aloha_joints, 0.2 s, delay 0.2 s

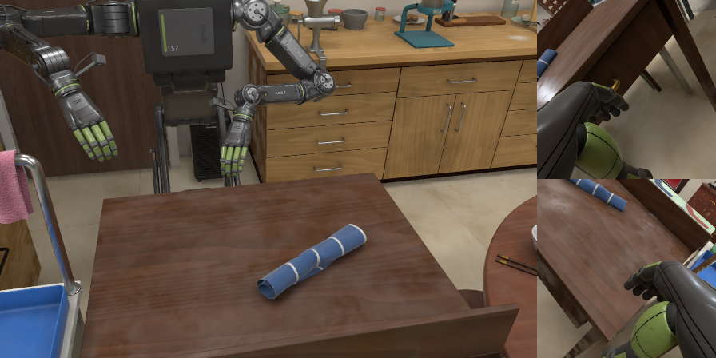R joints 105 61 -107 98 97 -42 14, 543 -236 926, 0 18 -98, 90 43 8, 80, tips 15 -1 124, 21 94 125, 4 94 125, -13 95 122, -28 96 107. L joints 21 43 -58 130 6 -64 48, 383 86 736, 19 -8 -98, -89 42 -21, 80, tips 15 1 124, 21 -94 126, 4 -94 125, -12 -95 122, -27 -95 107. Torso joints 337. Base. Camera 1616 -62 1496, -82 18 -54, 20 98 1
[0.373, 0.759, -1.019, 2.265, 0.102, -1.115, 0.845, 0.83, 0.015, 0.001, 0.124, 0.021, -0.094, 0.126, 0.004, -0.094, 0.125, -0.012, -0.095, 0.122, -0.027, -0.095, 0.107, 1.825, 1.058, -1.867, 1.719, 1.686, -0.740, 0.242, 0.84, 0.015, -0.001, 0.124, 0.021, 0.094, 0.125, 0.004, 0.094, 0.125, -0.013, 0.095, 0.122, -0.028, 0.096, 0.107, 0.337, 0.000, 0.000, 0.000]

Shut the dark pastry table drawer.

[0.375, 0.766, -1.017, 2.279, 0.115, -1.120, 0.842, 0.83, 0.016, 0.001, 0.124, 0.022, -0.094, 0.125, 0.004, -0.095, 0.125, -0.012, -0.095, 0.122, -0.027, -0.095, 0.107, 1.825, 1.058, -1.867, 1.719, 1.685, -0.740, 0.243, 0.83, 0.015, -0.001, 0.124, 0.021, 0.095, 0.125, 0.004, 0.094, 0.125, -0.013, 0.095, 0.122, -0.028, 0.096, 0.107, 0.337, 0.000, 0.000, 0.000]
